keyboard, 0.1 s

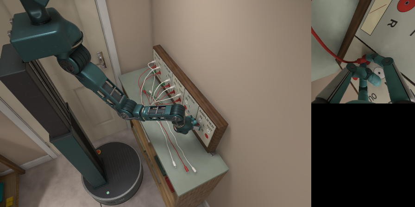R 205 881 563, 70 64 32, 58 -77 27, 24, tips 0 30 105, 14 8 153, -13 8 153. Base. Camera 1864, -2 77 64, 100 2 0

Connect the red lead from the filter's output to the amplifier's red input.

> z7 index 3 2 -1 middle -3 2 -1
